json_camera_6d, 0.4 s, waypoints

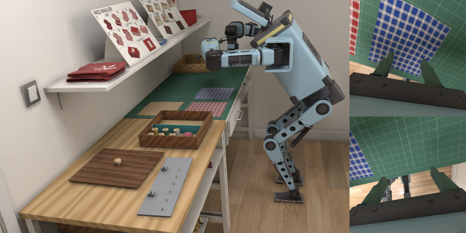R 409 -399 2489, 10 92 37, 32 -38 87, 97. L 248 -267 2287, 11 92 37, 13 -39 91, 61. Base. Camera 749, -11 -92 -37
{"right": {"position": [0.409, -0.399, 2.489], "rotation": [-0.943, -0.029, 0.331, 0.316, -0.381, 0.869], "gripper": 0.097}, "left": {"position": [0.248, -0.267, 2.287], "rotation": [-0.985, 0.052, 0.163, 0.131, -0.387, 0.913], "gripper": 0.061}, "base": [0.000, 0.000, 0.000]}

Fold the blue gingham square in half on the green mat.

{"right": {"position": [0.389, -0.346, 2.423], "rotation": [-0.943, -0.026, 0.331, 0.316, -0.379, 0.870], "gripper": 0.084}, "left": {"position": [0.216, -0.252, 2.303], "rotation": [-0.971, 0.022, 0.239, 0.212, -0.390, 0.896], "gripper": 0.054}, "base": [0.000, 0.000, 0.000]}
